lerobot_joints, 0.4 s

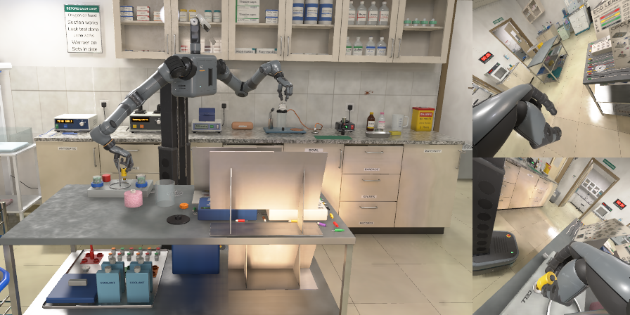R joints -48 22 52 81 88 -90 -113, -34 -564 103, -1 2 -100, 77 64 1, 19, tips 16 27 123, 25 63 125, 6 62 125, -14 43 56. L joints 10 57 0 130 55 -83 21, 520 286 432, 1 0 -100, -95 30 -1, 12, tips 17 -27 123, 25 -66 125, 6 -44 75, -13 -40 67. Torso joints 909. Base. Camera 1360 -2064 656, -43 87 -24, 89 45 2
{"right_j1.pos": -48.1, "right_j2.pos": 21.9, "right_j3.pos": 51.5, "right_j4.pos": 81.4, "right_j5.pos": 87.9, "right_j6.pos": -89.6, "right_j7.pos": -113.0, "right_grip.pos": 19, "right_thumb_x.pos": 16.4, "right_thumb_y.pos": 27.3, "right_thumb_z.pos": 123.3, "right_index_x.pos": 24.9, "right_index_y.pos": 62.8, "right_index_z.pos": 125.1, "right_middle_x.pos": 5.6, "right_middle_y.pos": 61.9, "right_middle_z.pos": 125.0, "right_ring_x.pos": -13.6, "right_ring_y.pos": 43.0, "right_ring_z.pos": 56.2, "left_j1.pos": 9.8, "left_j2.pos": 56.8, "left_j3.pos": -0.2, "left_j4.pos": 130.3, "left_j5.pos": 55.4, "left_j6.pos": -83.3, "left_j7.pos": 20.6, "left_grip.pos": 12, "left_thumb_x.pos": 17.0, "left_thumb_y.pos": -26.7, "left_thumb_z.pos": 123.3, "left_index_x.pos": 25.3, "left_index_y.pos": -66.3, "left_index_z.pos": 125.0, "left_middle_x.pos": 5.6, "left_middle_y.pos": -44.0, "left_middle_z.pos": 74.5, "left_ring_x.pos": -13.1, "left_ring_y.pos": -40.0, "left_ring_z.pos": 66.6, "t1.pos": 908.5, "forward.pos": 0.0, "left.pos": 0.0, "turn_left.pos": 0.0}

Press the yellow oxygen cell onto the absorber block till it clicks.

{"right_j1.pos": -47.4, "right_j2.pos": 22.1, "right_j3.pos": 51.2, "right_j4.pos": 80.0, "right_j5.pos": 87.6, "right_j6.pos": -89.2, "right_j7.pos": -113.8, "right_grip.pos": 4, "right_thumb_x.pos": 18.9, "right_thumb_y.pos": 46.4, "right_thumb_z.pos": 117.5, "right_index_x.pos": 23.9, "right_index_y.pos": 50.0, "right_index_z.pos": 121.1, "right_middle_x.pos": 5.6, "right_middle_y.pos": 55.0, "right_middle_z.pos": 122.5, "right_ring_x.pos": -13.4, "right_ring_y.pos": 42.7, "right_ring_z.pos": 56.4, "left_j1.pos": 9.8, "left_j2.pos": 56.8, "left_j3.pos": -0.2, "left_j4.pos": 130.3, "left_j5.pos": 55.4, "left_j6.pos": -83.3, "left_j7.pos": 20.6, "left_grip.pos": 13, "left_thumb_x.pos": 17.1, "left_thumb_y.pos": -26.5, "left_thumb_z.pos": 123.3, "left_index_x.pos": 25.5, "left_index_y.pos": -66.3, "left_index_z.pos": 125.0, "left_middle_x.pos": 5.6, "left_middle_y.pos": -43.8, "left_middle_z.pos": 74.1, "left_ring_x.pos": -13.3, "left_ring_y.pos": -40.0, "left_ring_z.pos": 66.0, "t1.pos": 908.5, "forward.pos": -0.3, "left.pos": 0.0, "turn_left.pos": 0.0}
